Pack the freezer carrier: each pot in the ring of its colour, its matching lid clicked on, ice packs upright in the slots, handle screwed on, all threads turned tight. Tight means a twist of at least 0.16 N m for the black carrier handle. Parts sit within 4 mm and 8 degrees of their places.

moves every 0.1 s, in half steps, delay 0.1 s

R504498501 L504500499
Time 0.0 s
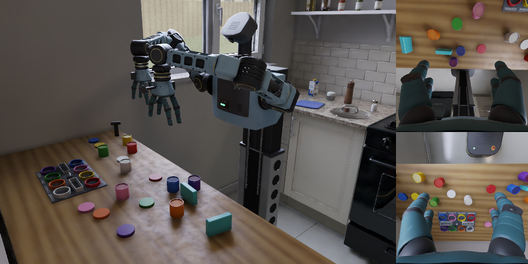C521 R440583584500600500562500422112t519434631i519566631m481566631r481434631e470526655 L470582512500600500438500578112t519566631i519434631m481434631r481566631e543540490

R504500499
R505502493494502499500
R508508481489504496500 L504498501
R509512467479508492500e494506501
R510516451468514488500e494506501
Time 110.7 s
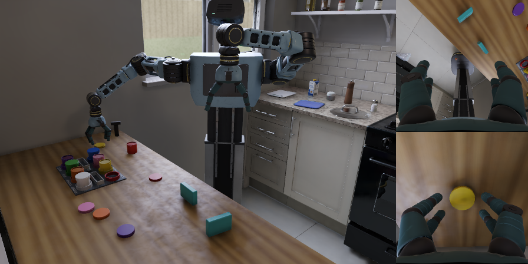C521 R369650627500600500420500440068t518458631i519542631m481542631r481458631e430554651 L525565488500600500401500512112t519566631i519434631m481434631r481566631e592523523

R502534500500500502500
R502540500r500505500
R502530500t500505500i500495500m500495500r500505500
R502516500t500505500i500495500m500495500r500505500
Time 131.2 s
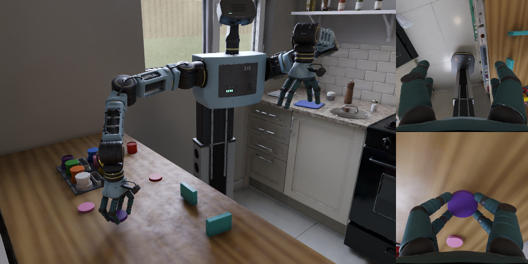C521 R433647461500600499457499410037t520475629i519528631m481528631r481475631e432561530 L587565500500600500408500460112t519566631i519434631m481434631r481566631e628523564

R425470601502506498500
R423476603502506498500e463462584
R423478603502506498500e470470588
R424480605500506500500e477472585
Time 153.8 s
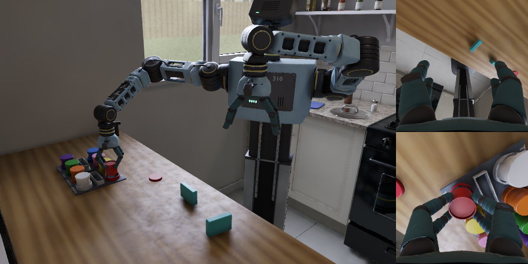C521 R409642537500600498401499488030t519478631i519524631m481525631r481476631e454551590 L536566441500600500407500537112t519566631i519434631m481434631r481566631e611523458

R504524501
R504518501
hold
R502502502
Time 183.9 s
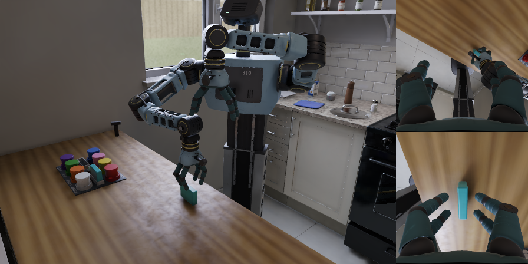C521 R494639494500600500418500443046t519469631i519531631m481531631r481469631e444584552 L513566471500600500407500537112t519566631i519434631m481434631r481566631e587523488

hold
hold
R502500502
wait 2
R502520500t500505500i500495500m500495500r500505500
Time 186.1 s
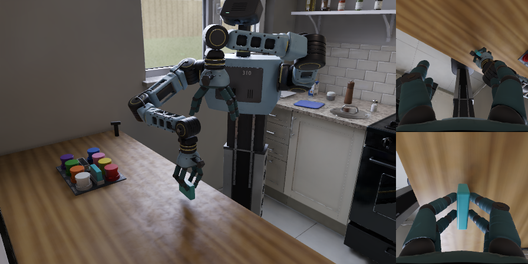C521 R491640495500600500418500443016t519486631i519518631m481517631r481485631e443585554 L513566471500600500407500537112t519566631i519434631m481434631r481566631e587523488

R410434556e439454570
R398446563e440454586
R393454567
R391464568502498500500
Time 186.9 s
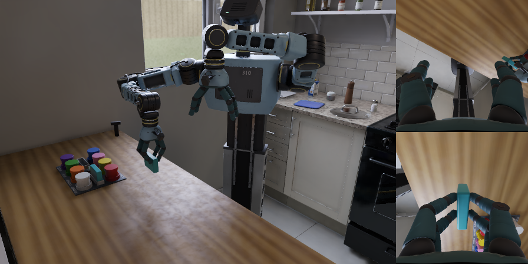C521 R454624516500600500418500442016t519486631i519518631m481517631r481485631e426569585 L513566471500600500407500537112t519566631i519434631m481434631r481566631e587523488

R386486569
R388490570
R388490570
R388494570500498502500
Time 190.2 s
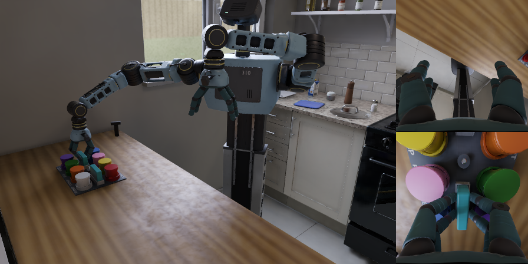C521 R370645566498600499423498437016t519486631i519518631m481517631r481485631e426559610 L513566471500600500407500537112t519566631i519434631m481434631r481566631e587523488

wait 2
R504498501t500507497i500487495m500488495r500511496
R504496501t500500501i500499500m500501500r500500501
R504494501t500498500i500502500m500502500r500498500
R504490501t500496500i500504500m500504500r500496500
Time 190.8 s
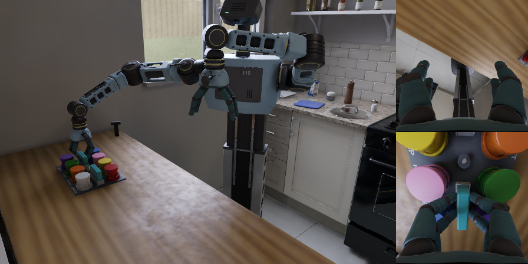C521 R370645566498600499423498437018t519486631i519519631m481518631r481484631e426559610 L513566471500600500407500537112t519566631i519434631m481434631r481566631e587523488

R504470501t500492499i500506499m500506500r500494499
R504452501r500494500
R504458503i500501500m500501500r500497500
R504476501t500499500i500498500
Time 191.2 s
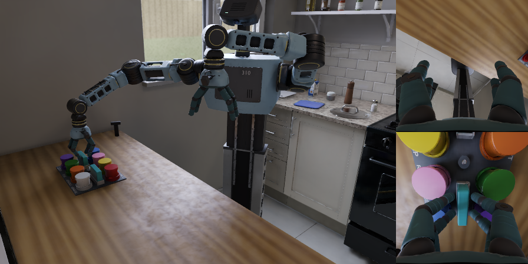C521 R370641566498600499423498437030t519478631i519524631m481523631r481479631e427557611 L513566471501600500407500537112t519566631i519434631m481434631r481566631e587523488

hold
hold
hold
hold
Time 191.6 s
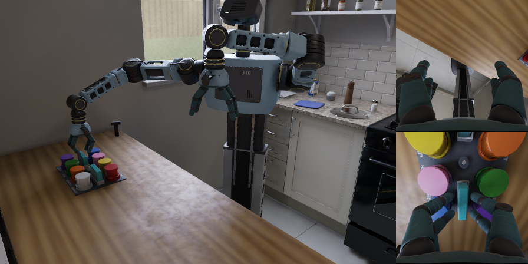C521 R370638566498600499423498437030t519477631i519523631m481523631r481478631e427556612 L513566471500600500407500537112t519566631i519434631m481434631r481566631e587523488

hold
hold
R504498501
R504498501
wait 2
R509482528500492500500t500494500i500506500m500506500r500493500
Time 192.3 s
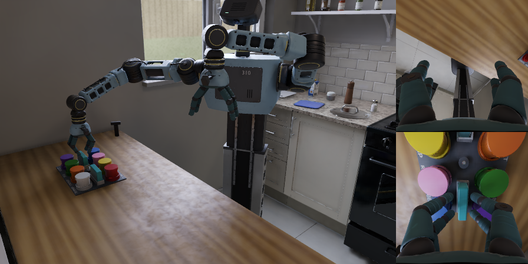C521 R370638566498600499423498437029t519477631i519523631m481523631r481478631e427556612 L513566471500600500407500537112t519566631i519434631m481434631r481566631e587523488

R513468560500482500500
R516462593500472500500e523454558
R520468616500466500500i500503500m500503500e530454563
R521476629500462498500
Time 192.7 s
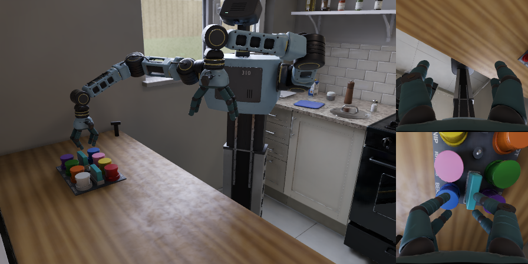C521 R371634577498600499431498428040t519472631i519528631m481528631r481472631e429550618 L513566471500600500407500537112t519566631i519434631m481434631r481566631e587523488

R521482633500460498500
R521486633500460498500
R521488631502460498500
R521490633502460498500
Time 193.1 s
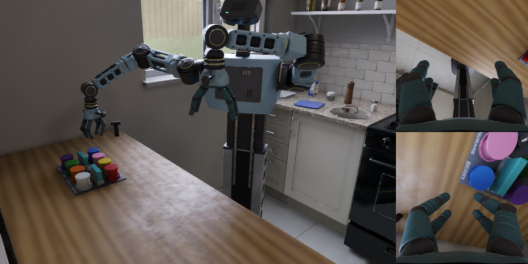C521 R375631600499600498450498413042t519471631i519529631m481529631r481471631e436542629 L513566471500600500407500537112t519566631i519434631m481434631r481566631e587523488

R521492631502458500500
R521492633502460500500
R521494633502460500500
R521494633500460498500
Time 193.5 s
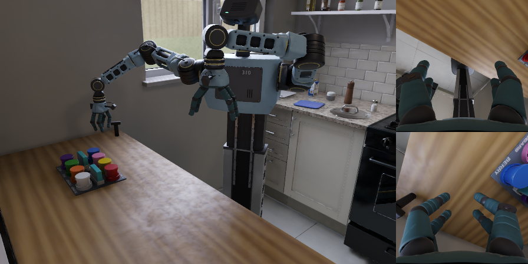C521 R378630624499600499474499404042t519471631i519529631m481529631r481471631e444538637 L513566471500600500407500537112t519566631i519434631m481434631r481566631e587523488

R521496633502458498500
R523498633502460500500
R521498629502460500500
R520500616502460500500
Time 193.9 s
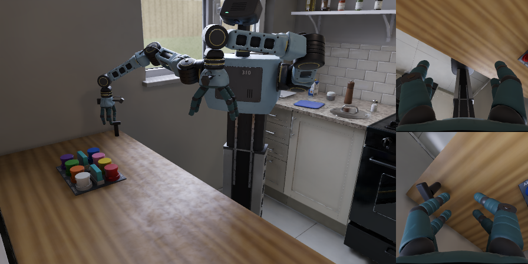C521 R381629648500600499499499400042t519471631i519529631m481529631r481471631e450540643 L513566471500600500407500537112t519566631i519434631m481434631r481566631e587523488

R517502599502460500500
R513506570502470500500
R509510538502482500500
R503508515502492500500
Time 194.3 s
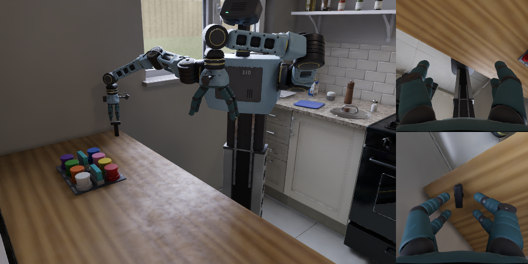C521 R383630664500600499520499402042t519471631i519529631m481529631r481471631e452546646 L513566471500600500407500537112t519566631i519434631m481434631r481566631e587523488

R501504504
hold
hold
R504520503t500505500i500495500m500495500r500505500
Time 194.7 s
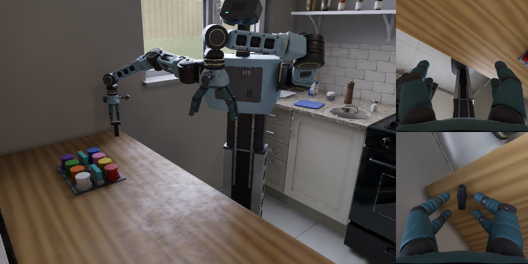C521 R383631665500600500523500403042t519471631i519529631m481529631r481471631e452547646 L513566471500600500407500537112t519566631i519434631m481434631r481566631e587523488

R504540503502502500500
R502544500t500505500i500495500m500495500r500505500
R502532500t500505500i500495500m500495500r500505500
R502516500t500505500i500495500m500495500r500505500
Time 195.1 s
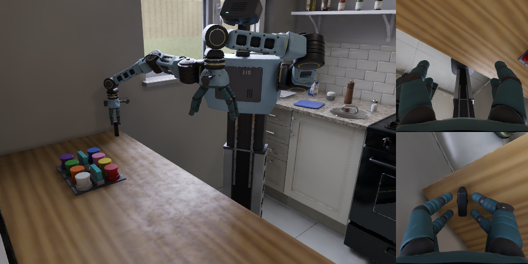C521 R383638666500600500522500402032t519477631i519524631m481524631r481476631e450550646 L513566471500600500407500537112t519566631i519434631m481434631r481566631e587523488

R504506501t500505500i500495500m500495500r500505500
Rt500505500i500495500m500495500r500505500
Rt500505500i500495500m500495500r500505500
Rt500505500i500495500m500495500r500505500
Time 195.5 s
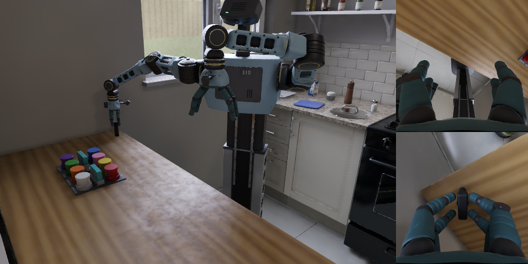C521 R383639666500600500522500402020t519483631i519519631m481519631r481481631e450552645 L513566471500600500407500537112t519566631i519434631m481434631r481566631e587523488

Rt500505500i500495500m500495500r500505500
Rt499500500i500499500m500495500r500505500
R504496501500498500500t500506497i500490496m500490496r500509496
R503484496500492500500t500519490i500471484m500471484r500528485
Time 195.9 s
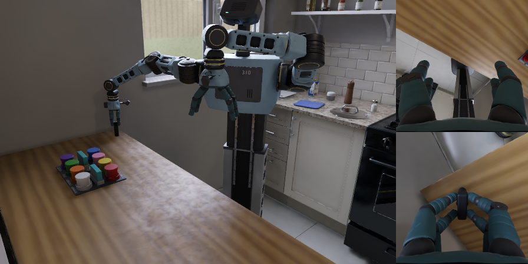C521 R383639666500600500522500402016t519485631i519517632m481516632r481484632e450552645 L513566471500600500407500537112t519566631i519434631m481434631r481566631e587523488

R502470490500484500500t500530481i500457469m500458468r500541469
R504452470500472500500t500531479i500455464m500456463r500544464
R502442447500462500500t500530481m500456464r500543465
R501442421500456500500
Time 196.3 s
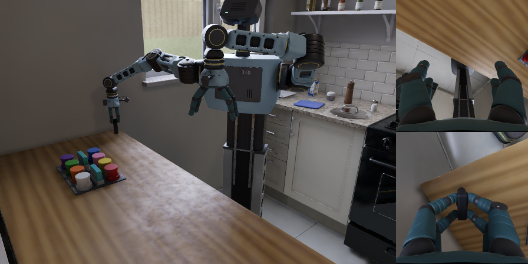C521 R383633662500600501533501406011t519488629i519515630m481514631r481487630e451549646 L513566471501600500407500537112t519566631i519434631m481434631r481566631e587523488

R501448404500454500500e509452496
R501458394498454500500
R499466390498454500500
R500472386498454500500
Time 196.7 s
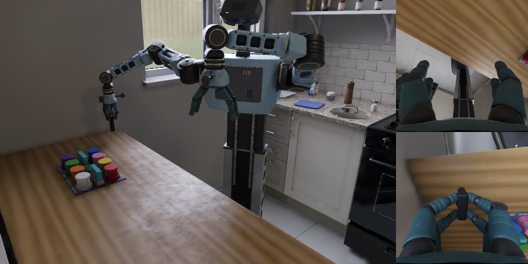C521 R382625645500600501558501419011t519488629i519515630m481514631r481487630e453540646 L513566471501600500407500537112t519566631i519434631m481434631r481566631e587523488

R500476386498454500500
R500480386498454500500
R498482385498454500500
R499484384498454500500
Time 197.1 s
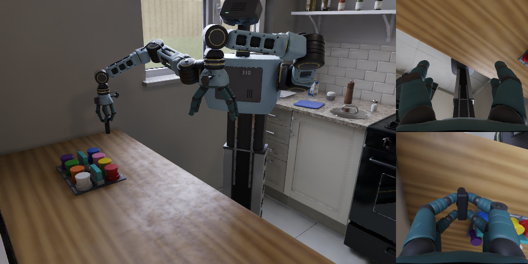C521 R382621624500600501579501439011t519488629i519515630m481514631r481487630e451537644 L513566471501600500407500537112t519566631i519434631m481434631r481566631e587523488

R499486384498454500500
R501490384498454500500
R500492386498454502500
R500492386498454502500
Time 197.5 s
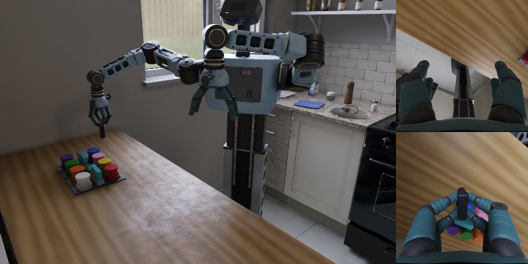C521 R382619603500600501593500464011t519488629i519515630m481514631r481487630e446538639 L513566471500600500407500537112t519566631i519434631m481434631r481566631e587523488

R500494386500454500500
R501496384500456500500
R499498384498456500500
R499500384498454502500
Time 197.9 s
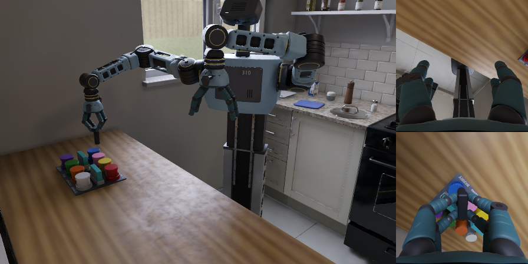C521 R381618582500600501600500492011t519488629i519515630m481514631r481487630e438542632 L513566471500600500407500537112t519566631i519434631m481434631r481566631e587523488

R499502384498454502500
R501506384500454502500
R501512390500456500500
R503526415500462500500t500529483m500456463
